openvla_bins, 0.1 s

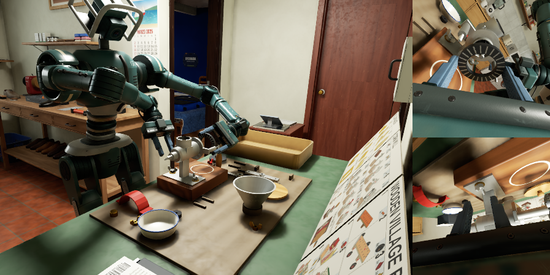R -145 51 1002, 39 86 -32, 80 -14 59, 33. L 7 21 1041, -69 31 -65, -58 -78 24, 79. Base. Camera 450, 3 -96 -27

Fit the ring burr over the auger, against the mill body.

128 128 128 128 128 128 76 122 130 120 128 128 128 171 128 128 128
